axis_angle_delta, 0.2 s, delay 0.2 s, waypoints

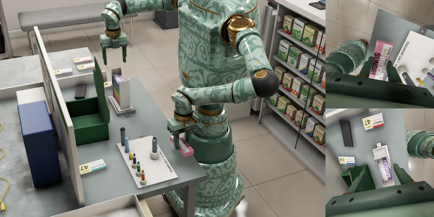R 435 -149 222, 1 2 -100, -99 14 -1, 76. L 354 341 67, 0 0 -100, 100 1 0, 39. Base. Camera 965 1387 1023, -38 -75 -55, -89 45 1

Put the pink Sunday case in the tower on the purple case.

right position: 3.7 -10.5 0.3; rotation: -0.11 0.06 -0.99 4.0
left position: 0.1 -0.3 11.0; rotation: 0.38 0.83 0.41 0.3; gripper: 2.9
base: 0.0 0.0 0.0
